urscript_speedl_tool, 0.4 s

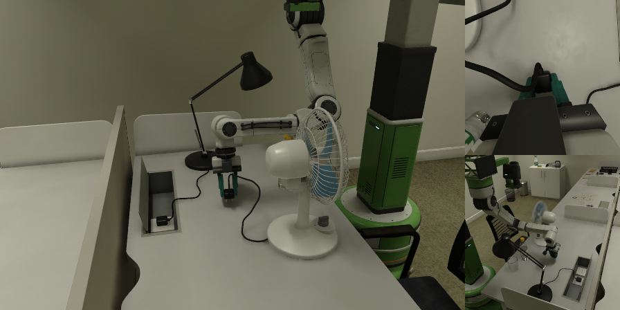R -23 671 1139, 6 96 -26, -100 4 -7, 35. Camera 1473, -1 42 91, 100 2 0

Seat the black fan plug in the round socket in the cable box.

speedl(in_tool([0.043, 0.219, -0.062, -0.17, 0.20, 0.91]), a=5)
rq_move(255)
